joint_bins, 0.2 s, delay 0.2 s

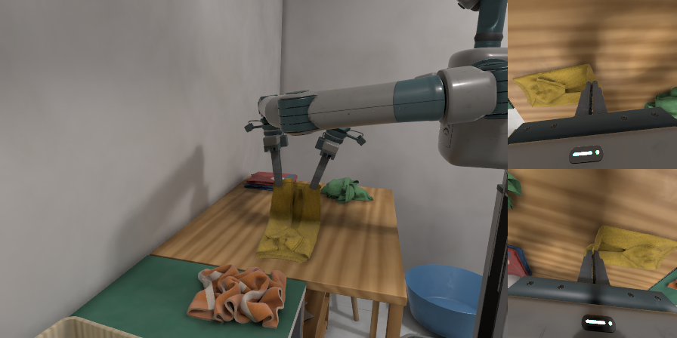R joints 73 24 -87 129 -123 101 97, 497 -56 894, 32 -1 -95, -6 100 -3, 4. L joints 82 7 -88 76 -91 91 -107, 617 -46 896, -14 -1 -99, 7 -100 0, 4. Torso joints 713. Base. Camera 335 1186 1254, 28 -93 -24, -96 -29 1

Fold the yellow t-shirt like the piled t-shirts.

130 122 129 125 131 131 131 4 129 133 129 133 129 129 129 4 128 128 128 128
